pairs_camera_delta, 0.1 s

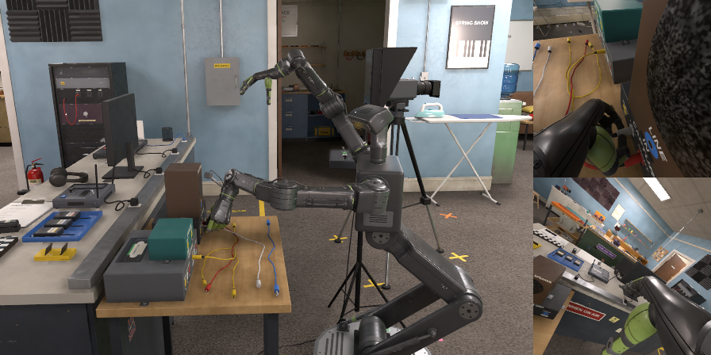R -45 -329 1862, -33 89 31, -93 -37 8, 96, tips 15 -12 123, 21 106 124, 4 106 125, -13 107 122, -28 104 102. L -231 197 1740, -52 73 44, -4 -54 84, 1, tips 17 -35 105, 19 -57 109, 6 -46 63, -10 -44 55, -22 -42 51. Base. Camera 1516, -1 -96 -26

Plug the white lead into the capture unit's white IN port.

R: position x=+0 y=+0 z=+0 thumb thumb_x=+0 thumb_y=+0 thumb_z=+0 | L: position x=+0 y=+0 z=+0 rotation rx=+0.0 ry=+0.0 rz=+0.2 grip=+4 thumb thumb_x=+0 thumb_y=+4 thumb_z=+1 index index_x=-1 index_y=-3 index_z=+0 middle middle_x=+0 middle_y=+0 middle_z=-1 ring ring_x=+0 ring_y=+0 ring_z=+0 little little_x=+1 little_y=+0 little_z=+0
